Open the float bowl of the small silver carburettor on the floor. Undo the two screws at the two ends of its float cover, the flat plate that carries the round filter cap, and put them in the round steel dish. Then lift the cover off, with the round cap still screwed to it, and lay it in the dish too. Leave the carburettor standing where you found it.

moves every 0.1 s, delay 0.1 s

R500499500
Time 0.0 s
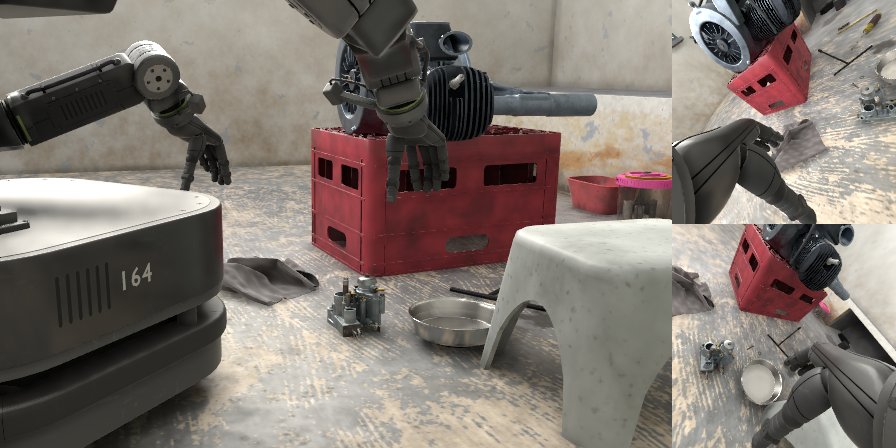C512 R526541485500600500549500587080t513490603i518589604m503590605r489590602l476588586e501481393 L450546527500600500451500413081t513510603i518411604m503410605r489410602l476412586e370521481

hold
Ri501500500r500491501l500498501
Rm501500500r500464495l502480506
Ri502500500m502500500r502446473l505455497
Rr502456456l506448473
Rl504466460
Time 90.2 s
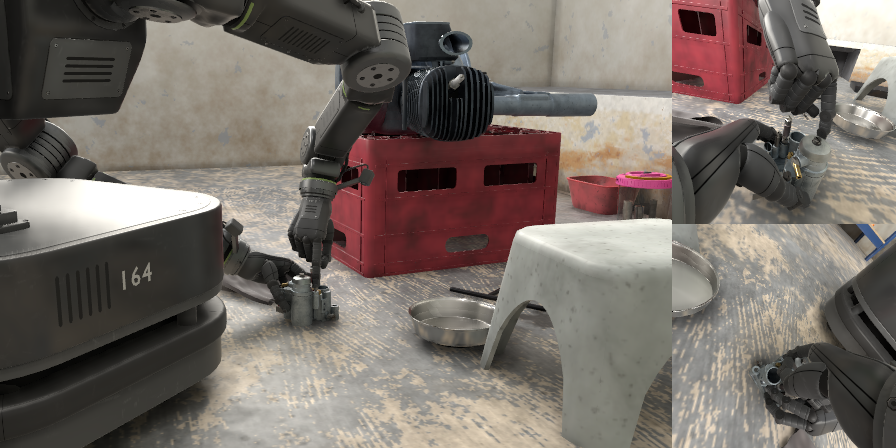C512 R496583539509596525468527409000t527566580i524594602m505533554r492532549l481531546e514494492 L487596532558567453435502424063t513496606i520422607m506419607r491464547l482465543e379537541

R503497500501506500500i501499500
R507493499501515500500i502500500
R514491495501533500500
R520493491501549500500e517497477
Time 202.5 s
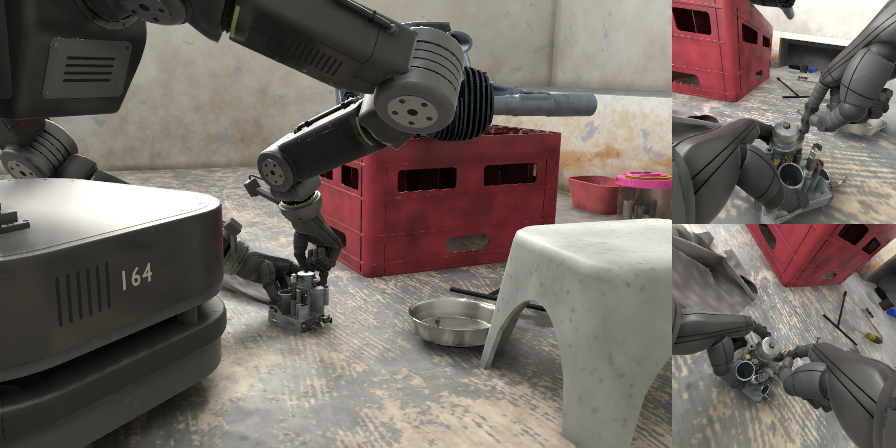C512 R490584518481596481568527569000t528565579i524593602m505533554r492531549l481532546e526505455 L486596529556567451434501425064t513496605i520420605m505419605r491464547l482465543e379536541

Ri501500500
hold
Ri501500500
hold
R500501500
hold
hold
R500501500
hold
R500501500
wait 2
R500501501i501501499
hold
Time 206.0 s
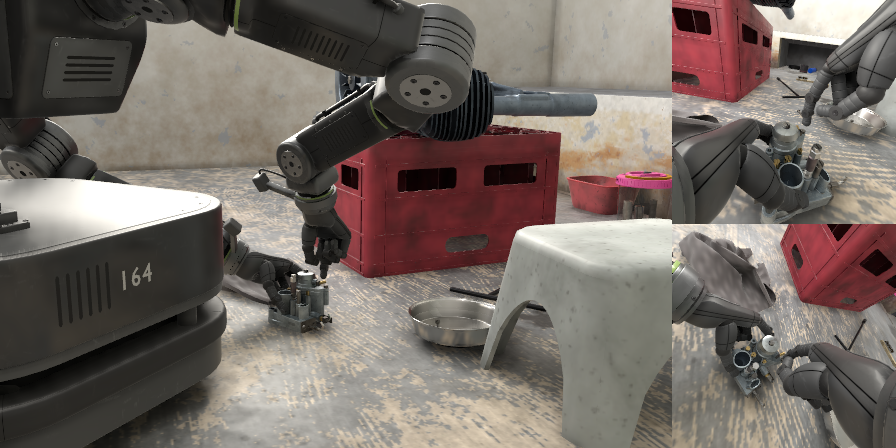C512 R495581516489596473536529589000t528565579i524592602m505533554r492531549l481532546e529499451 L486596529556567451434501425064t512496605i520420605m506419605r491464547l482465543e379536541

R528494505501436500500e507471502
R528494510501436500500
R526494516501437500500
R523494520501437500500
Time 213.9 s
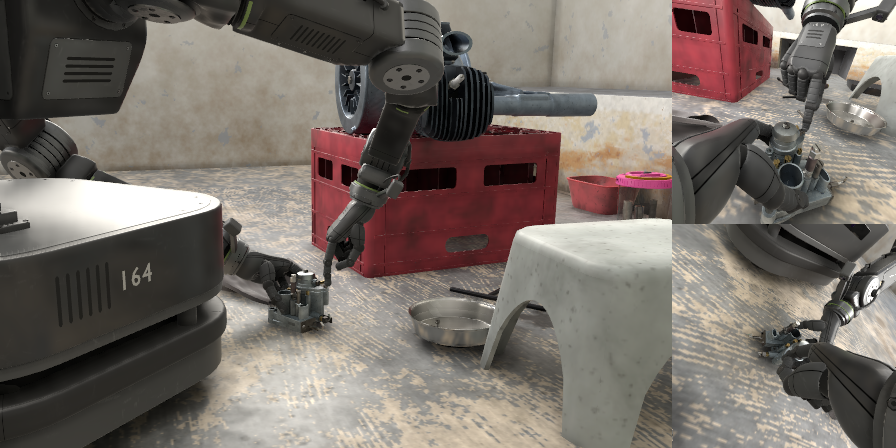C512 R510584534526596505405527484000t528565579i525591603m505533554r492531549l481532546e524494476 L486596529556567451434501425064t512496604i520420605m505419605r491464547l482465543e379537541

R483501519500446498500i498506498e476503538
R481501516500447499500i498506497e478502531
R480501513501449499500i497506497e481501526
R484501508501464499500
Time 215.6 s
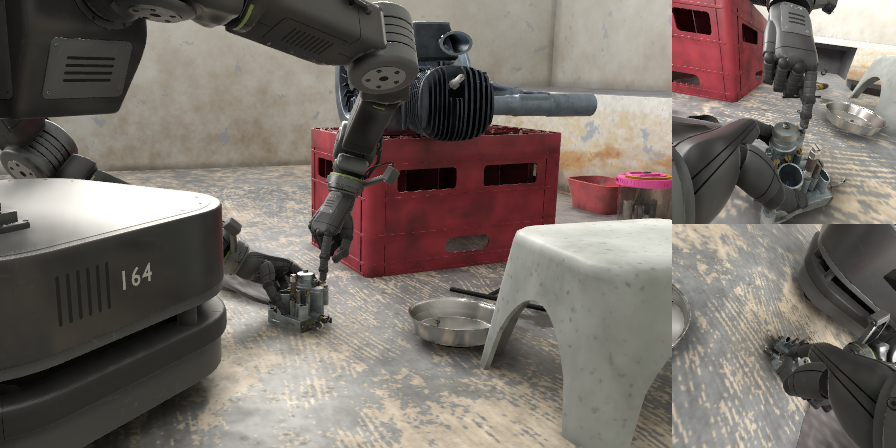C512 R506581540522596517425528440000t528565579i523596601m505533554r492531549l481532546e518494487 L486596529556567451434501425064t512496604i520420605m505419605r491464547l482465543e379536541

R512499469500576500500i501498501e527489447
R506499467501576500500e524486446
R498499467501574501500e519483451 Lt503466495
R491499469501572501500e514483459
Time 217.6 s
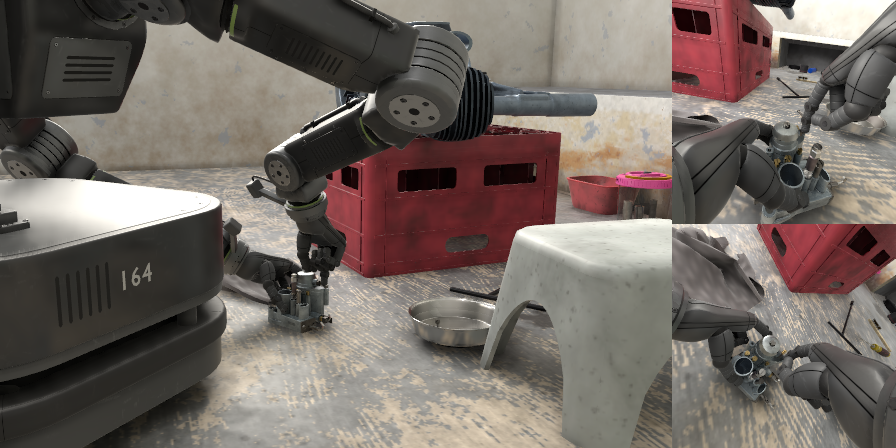C512 R492584517483596479560527576000t528565579i523592602m505533554r492531549l481532546e526504453 L486596529556567451434501425064t513496605i520420605m505419605r491464547l482465543e379536541

R500501500
Ri501500500
R499501499
hold
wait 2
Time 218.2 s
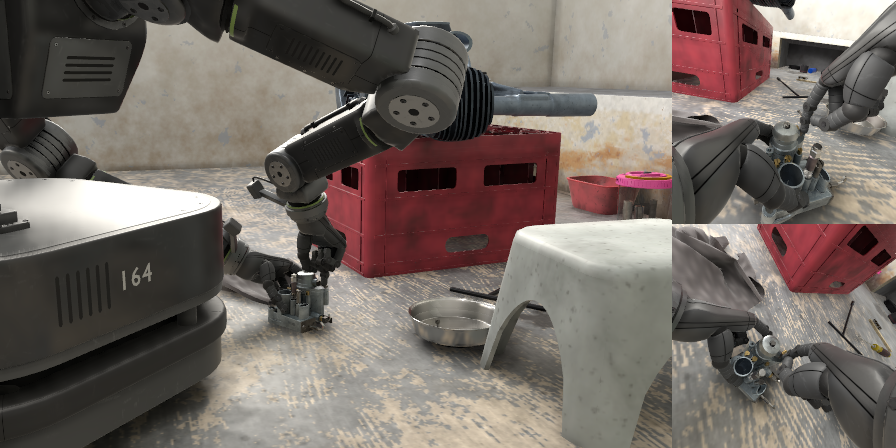C512 R492584517483596479560527576000t528565579i524592602m505533554r492531549l481532546e526505453 L486596529556567451434501425064t513496605i520420605m505419605r491464547l482465543e379536541

R504501498499489500500
R509501496499477500500
R516500496499462500500
R521500496499451500500i500499501e509476490 Lt502466495
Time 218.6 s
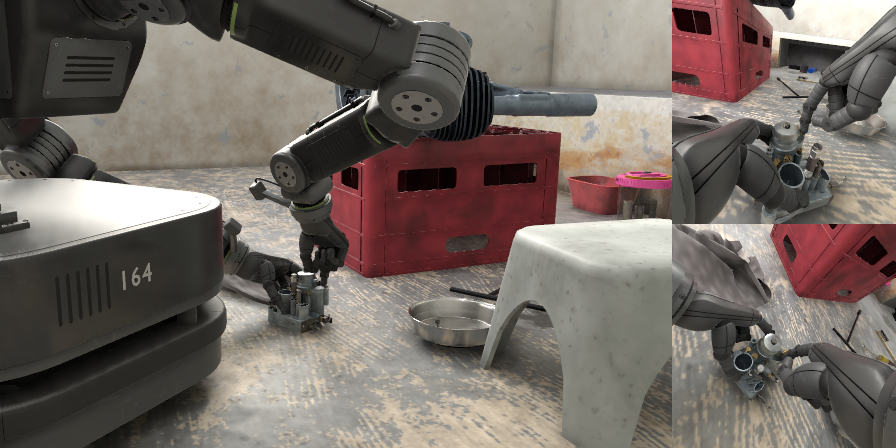C512 R493584517487596477548527584000t528565579i524592602m505533554r492531549l481532546e527503452 L486596529556567451434501425064t513496605i520420605m505419605r491464547l482465543e379536541

R525501500499445500500
R526501503499442500500i500500501
R525501508499442500500
R524501512499442500500
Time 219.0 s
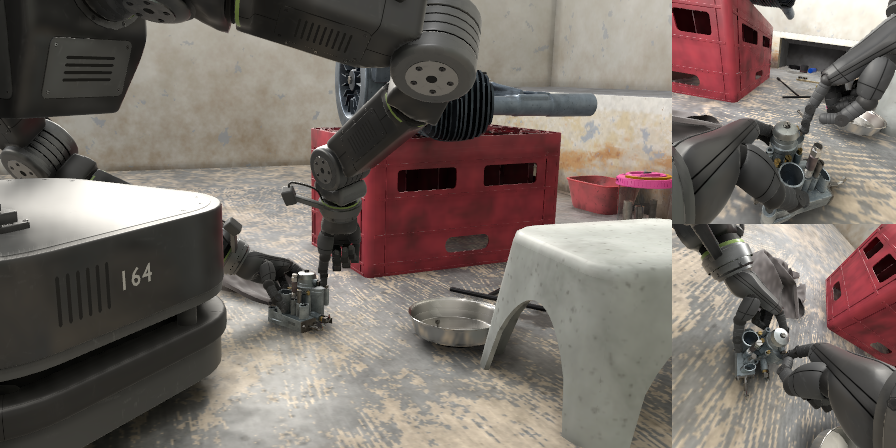C512 R502584517504596473489527595000t528565579i525592602m505533554r492531549l481532546e530495449 L486596529556567451434501425064t513496605i520420605m505419605r491464547l482465543e379536541

R521500517500442500500i499501500
R519499521500442500500i498503499 Lt500467495
R514498524500442500500i498503499
R510498526500442500500i497502499
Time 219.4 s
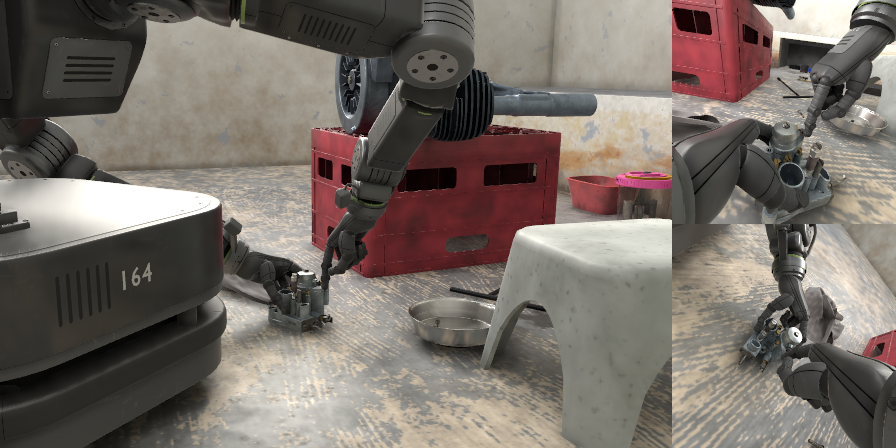C512 R509585522520596480431528566000t528565579i527591603m505533554r492531549l481532546e530492457 L486596529556567451434501425064t513496605i520419605m505419605r491464547l482465543e379536541

R505498527501442500500e486511542
R500498528501442500500i497503498e483509544
R495498527501442500500i496503499e481508544
R491498526500442500500i496503498e478508545
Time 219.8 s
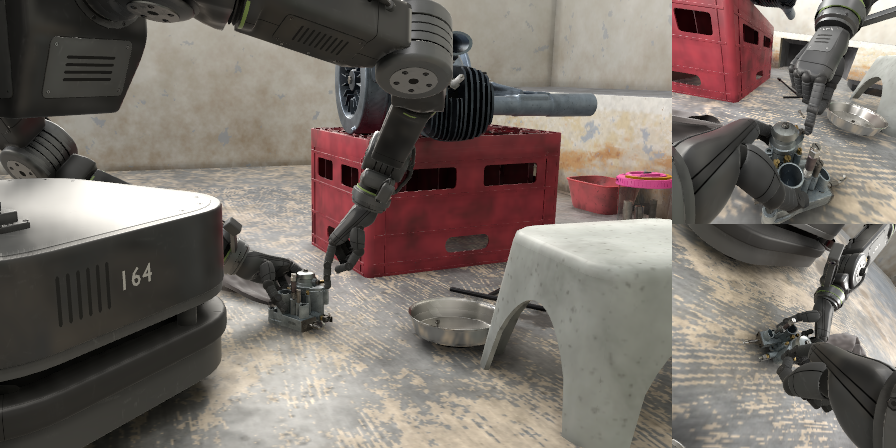C512 R511585531528596497404528508000t528565579i527591602m505533554r492531549l481532546e526495470 L486596529556567451434501425064t512496605i519420605m505419605r491464547l482465543e379536541

R487498524500442500500e477506542
R483498523500442500500i495503498e475504541
R479498519500442500500i495502499e476497538
R478498516500445500500i494501500e478494534
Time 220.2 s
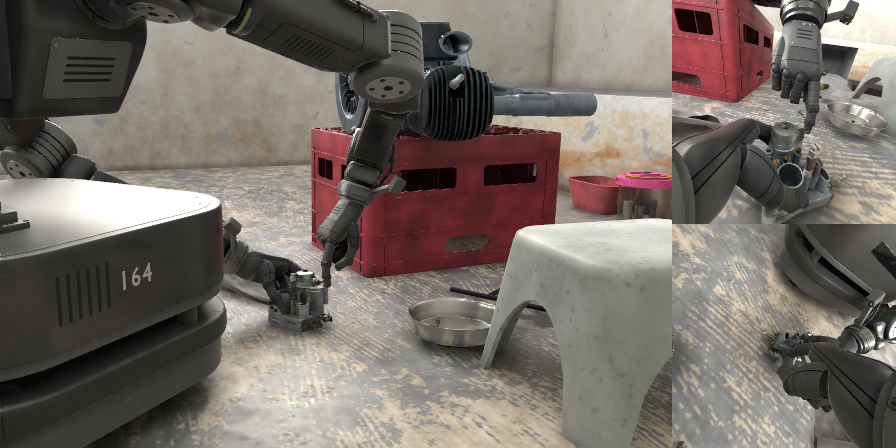C512 R507584539523596515421527445000t528565579i527593601m505533554r492531549l481532546e519497484 L486596529556567451434501425064t512496604i519420605m505419605r491464547l482465543e379537541

R484499510501461500500i494501500e486494522
R492500505
R497500502501493499500
hold
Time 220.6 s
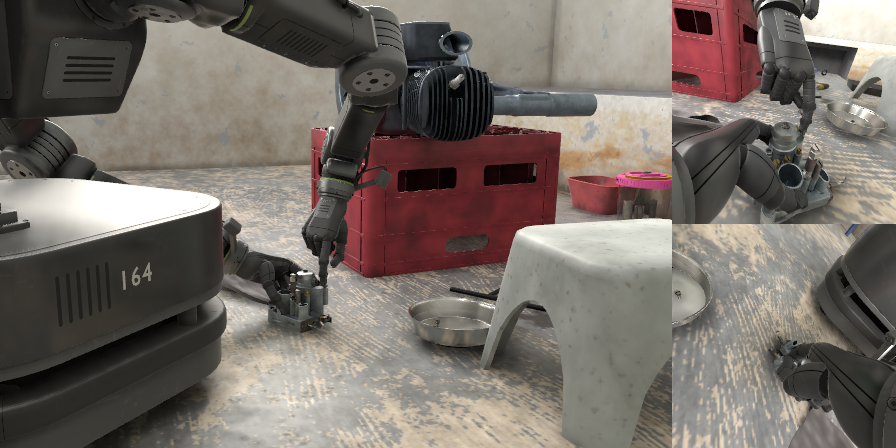C512 R502584543514596524451527417000t528565579i521595600m505533554r492531549l481532546e513496492 L486596529556567451434501425064t512496604i519420605m505419605r491464547l482465543e379536541

hold
R503495499500508500500
R507491497500519500500i499499501
R515490491501539500500
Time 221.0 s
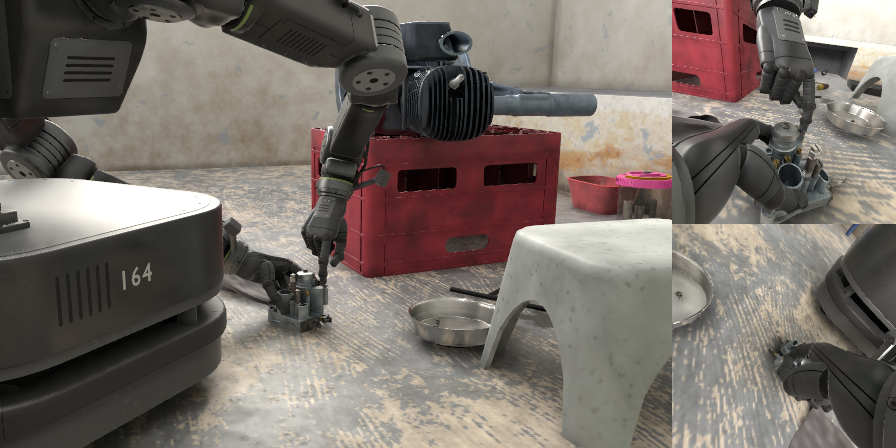C512 R502583542515596523448527419000t528565579i521595600m505533554r492531549l481532546e513495492 L486596529556567451434501425064t512496604i519420605m505419605r491464547l482465543e379536541

R520492485501557500500i502497502e523494469
R521495478501570500500i503498501e528493458
R518497473500575500500e528491452
R512499469500576501500e527490447
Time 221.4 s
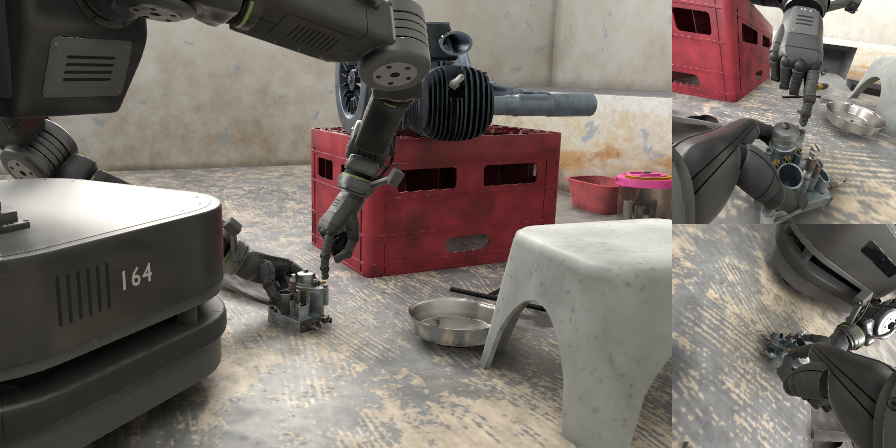C512 R509581537527596510410528467000t528565579i523593602m505533554r492531549l481532546e520493483 L486596529556567451434501425064t512496604i520420605m505419605r491464547l482465543e379536541

R506499467501576501500i501500500e524486446
R498499468501574501500
R491499469501572501500
R484499473501568501500e509495461 Lt503467495
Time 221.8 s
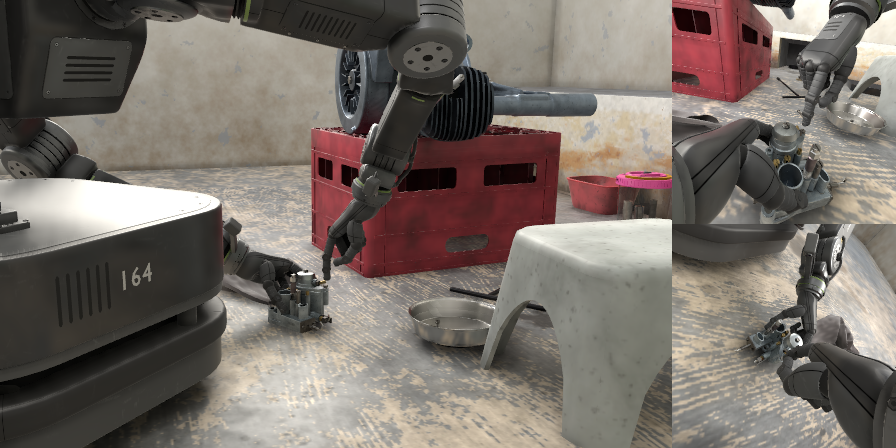C512 R511581525525596486418529549000t528565579i524593602m505533554r492531549l481532546e529489466 L486596529556567451434501425064t512496604i520420605m505419605r491464547l482465543e379536541

R479499477501566502500e504513458
R476499482501566501500e499527459
R474499487501568500500
R472499493501571499500
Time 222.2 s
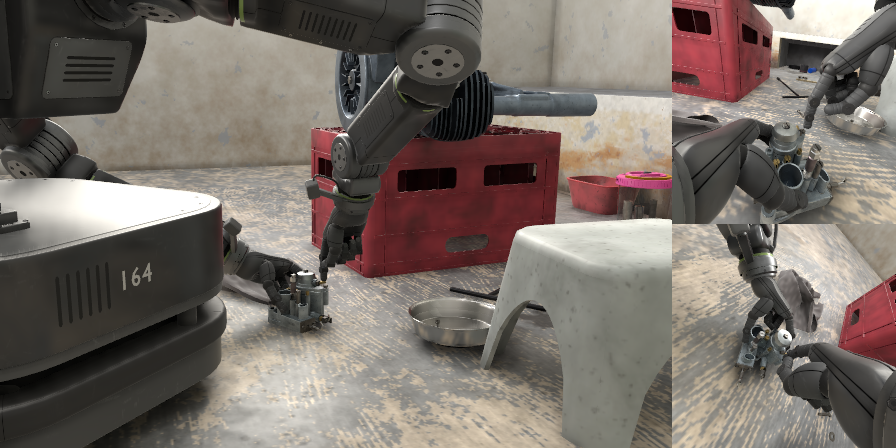C512 R503581517507596472476529593000t528565579i524593602m505533554r492531549l481532546e531491452 L486596529556567451434501425064t512496604i520420605m505419605r491464547l482465543e379536541

R469501499501574499500
R472502504501567500500
R481504504501545499500
R491505502501522499500
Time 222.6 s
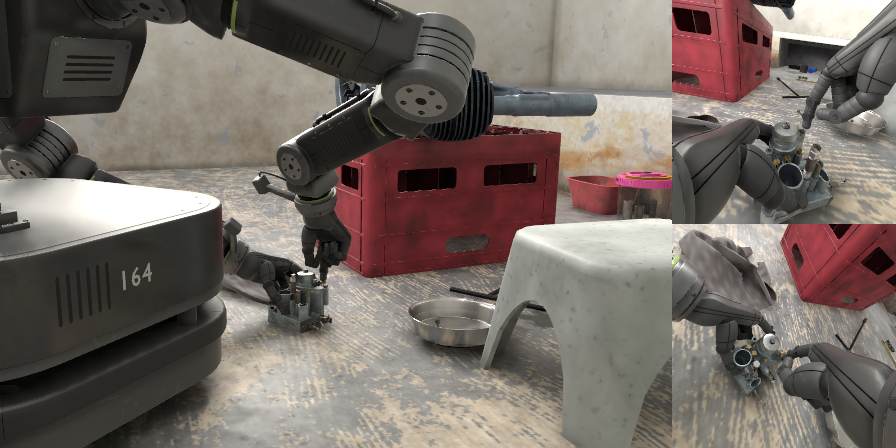C512 R493582517485596476551528581000t528565579i524592602m505533554r492531549l481532546e528501450 L486596529556567451434501425064t512496604i520420605m505419605r491464547l482465543e379536541

R497506501
R499505500
R500503501
R501501501
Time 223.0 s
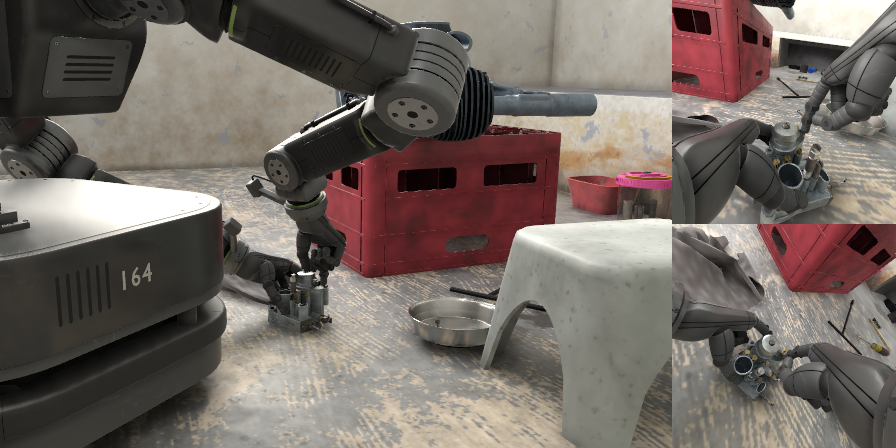C512 R491584517483596479560527575000t528565579i524593602m505533554r492531549l481532546e526505452 L486596529556567451434501425064t512496604i520420605m505419605r491464547l482465543e379536541

R501501502 Lt504467495
hold
hold
R500502500
